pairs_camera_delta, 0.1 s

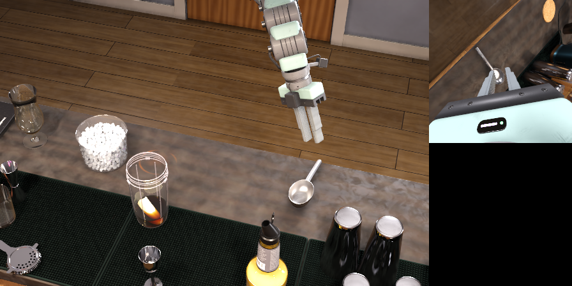R 251 -17 1737, 28 89 36, 64 10 -76, 28. Base. Camera 1361, -1 -72 -70

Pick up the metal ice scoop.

position x=+1 y=+14 z=+30 rotation rx=-3.3 ry=-8.7 rz=-2.5 | base forward=+0 left=+0 turn_left=+0.0
